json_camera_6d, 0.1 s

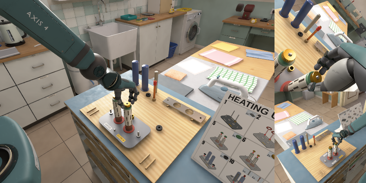R -42 46 618, 4 82 58, 74 -41 53, 29, tips 15 25 124, 24 69 125, 6 69 125. Base. Camera 592, -2 -80 -60
{"arm": {"position": [-0.042, 0.046, 0.618], "rotation": [-0.671, -0.404, 0.622, 0.740, -0.413, 0.530], "gripper": 0.029, "thumb": [0.015, 0.025, 0.124], "index": [0.024, 0.069, 0.125], "middle": [0.006, 0.069, 0.125]}, "base": [0.000, 0.000, 0.000]}

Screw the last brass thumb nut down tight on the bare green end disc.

{"arm": {"position": [-0.042, 0.046, 0.621], "rotation": [-0.803, -0.169, 0.571, 0.570, -0.498, 0.653], "gripper": 0.031, "thumb": [0.015, 0.024, 0.124], "index": [0.024, 0.070, 0.125], "middle": [0.006, 0.070, 0.125]}, "base": [0.000, 0.000, 0.000]}
